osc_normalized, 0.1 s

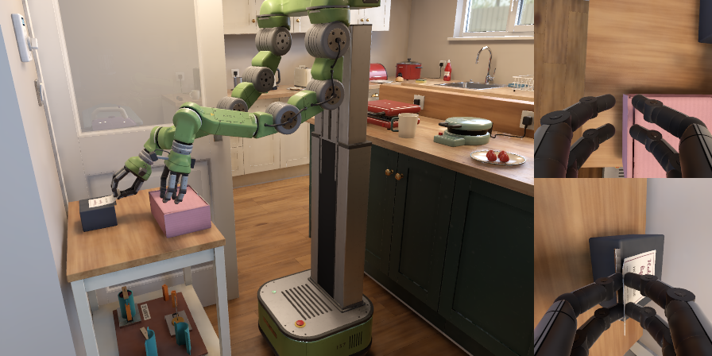R 768 -68 896, 70 -1 -71, 71 -1 70, 0, tips 19 -4 146, 18 8 146, -18 8 146, -18 -4 145. L 633 179 944, 31 -8 -95, 2 -100 9, 16, tips 19 16 147, 18 -16 146, -18 -16 147, -18 16 146. Base. Camera 836 1347 1394, -39 -86 -33, -91 42 -3

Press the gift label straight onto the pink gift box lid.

[0.007, -0.001, 0.065, 0.000, 0.000, 0.000, 1.00, 0.000, 0.000, 0.000, 0.000, 0.000, 0.000, 0.000, 0.000, 0.000, 0.000, 0.000, 0.000, -0.003, -0.001, 0.002, 0.000, 0.000, 0.000, 0.74, 0.000, 0.000, 0.000, 0.000, 0.000, 0.000, 0.000, 0.000, 0.000, 0.000, 0.000, 0.000, 0.000, 0.000, 0.000]
